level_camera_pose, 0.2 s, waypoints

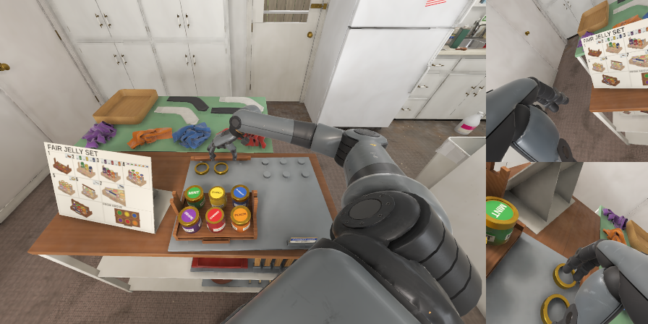R -82 547 555, 1 100 -2, -99 1 12, 73, tips 17 2 123, 28 92 125, 6 91 124, -13 40 67. L -554 248 -20, 0 100 0, 57 0 -82, 96, tips 17 13 122, 29 -106 123, 6 -107 125, -18 -107 121. Base. Head -35 46. Camera 693, 0 72 69, 100 0 0
R480637389501600498401501512073t500500500i500500500m500500500r500500500 L361562245500600500557500418096t500500500i500500500m500500500r500500500 B500500500 E500500

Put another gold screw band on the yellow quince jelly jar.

R474650401501600499402501519073m500501500
